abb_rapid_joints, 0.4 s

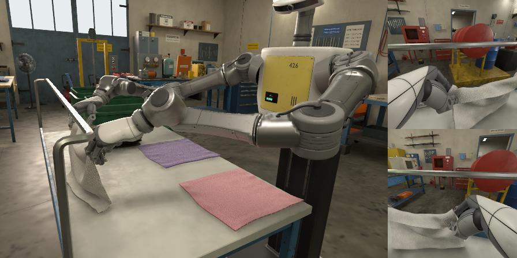R joints 44 51 -32 87 64 -48 46, 802 -283 977, 13 57 -81, 99 -8 11, 0, tips 20 56 129, 25 66 137, 6 58 135, -11 53 131. L joints 66 32 -67 85 33 -46 96, 801 -41 979, 14 -57 -81, -99 -8 -11, 0, tips 18 -48 132, 18 -60 134, 6 -61 135, -11 -56 132. Torso joints 719. Base. Camera 950 637 1236, -53 -81 -26, -84 54 4
T_ROB_R: MoveAbsJ [44.5,50.6,-31.9,87.1,63.7,-47.9,45.8], vmax, fine, tool0;
T_ROB_R: g_MoveTo 0.0;
T_ROB_R: Set_thumb [19.9,56.3,129.3];
T_ROB_R: Set_index [25.4,65.6,137.2];
T_ROB_R: Set_middle [5.9,58.1,135.5];
T_ROB_R: Set_ring [-11.1,53.0,131.3];
T_ROB_L: MoveAbsJ [66.2,31.6,-66.8,85.0,33.3,-45.8,95.9], vmax, fine, tool0;
T_ROB_L: g_MoveTo 0.0;
T_ROB_L: Set_thumb [18.3,-47.6,131.6];
T_ROB_L: Set_index [17.9,-60.2,134.4];
T_ROB_L: Set_middle [5.8,-60.6,134.8];
T_ROB_L: Set_ring [-11.4,-55.8,131.5];
Set_torso [719.4];
Set_base [0.0,0.0,0.0];

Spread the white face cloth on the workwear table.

T_ROB_R: MoveAbsJ [44.2,51.8,-32.6,88.8,66.7,-53.3,48.3], vmax, fine, tool0;
T_ROB_R: Set_thumb [21.5,76.8,117.4];
T_ROB_R: Set_index [21.1,38.2,125.5];
T_ROB_R: Set_middle [5.7,47.2,129.6];
T_ROB_R: Set_ring [-11.1,53.4,131.3];
T_ROB_L: MoveAbsJ [66.5,32.6,-67.2,87.7,40.7,-49.3,95.2], vmax, fine, tool0;
T_ROB_L: Set_thumb [21.3,-75.5,116.6];
T_ROB_L: Set_index [21.0,-40.8,125.8];
T_ROB_L: Set_middle [5.7,-50.6,130.2];
T_ROB_L: Set_ring [-11.5,-56.2,131.6];
